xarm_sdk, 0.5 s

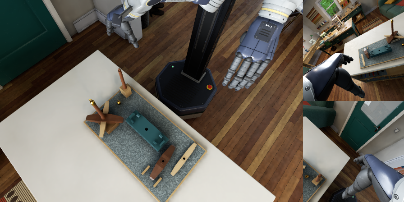R 483 -120 256, 1 2 -100, 3 -100 -2, 96, tips 15 -12 123, 21 106 124, 4 106 125, -13 107 122, -28 104 102. L 429 251 315, 5 -4 -100, -99 -17 -4, 96, tips 15 12 123, 21 -106 124, 4 -106 125, -13 -107 122, -28 -104 102. Base. Camera 803 248 733, -34 -27 -90, -59 81 -2
right.set_servo_cartesian([483.3, -119.6, 256.3, -179.1, -0.7, 1.7])
right.set_gripper_position(850)
right.move_thumb(14.9, -12.0, 123.1)
right.move_index(21.1, 105.6, 124.2)
right.move_middle(3.9, 106.3, 125.3)
right.move_ring(-12.6, 106.7, 121.6)
right.move_little(-28.1, 104.3, 102.2)
left.set_servo_cartesian([429.3, 251.3, 315.0, -177.8, -2.7, -80.5])
left.set_gripper_position(850)
left.move_thumb(15.0, 12.0, 123.1)
left.move_index(21.1, -105.6, 124.2)
left.move_middle(4.0, -106.2, 125.3)
left.move_ring(-12.6, -106.9, 121.5)
left.move_little(-28.2, -104.4, 102.2)
base.move(0.0, 0.0, 0.0)

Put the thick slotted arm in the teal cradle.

right.set_servo_cartesian([475.5, -119.0, 260.0, -179.1, -1.1, 1.7])
left.set_servo_cartesian([421.0, 251.8, 318.0, -177.4, -2.8, -80.5])
base.move(21.7, -3.1, 0.0)
